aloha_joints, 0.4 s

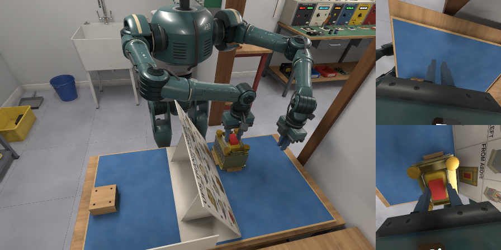R joints 86 6 -99 83 -94 80 91, 444 40 132, 1 0 -100, -23 -97 0, 40. L joints 88 36 -107 77 -87 72 117, 541 226 105, 0 0 -100, 97 -23 0, 13. Torso joints 493. Base. Camera 869 -382 693, -67 34 -66, 42 91 4
[1.540, 0.633, -1.868, 1.344, -1.522, 1.257, 2.043, 0.12, 1.497, 0.113, -1.725, 1.454, -1.632, 1.401, 1.584, 0.36, 0.493, 0.000, 0.000, 0.000]

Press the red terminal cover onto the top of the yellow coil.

[1.539, 0.632, -1.868, 1.344, -1.522, 1.257, 2.043, 0.39, 1.534, 0.127, -1.697, 1.469, -1.600, 1.437, 1.578, 0.55, 0.493, 0.000, 0.000, 0.000]
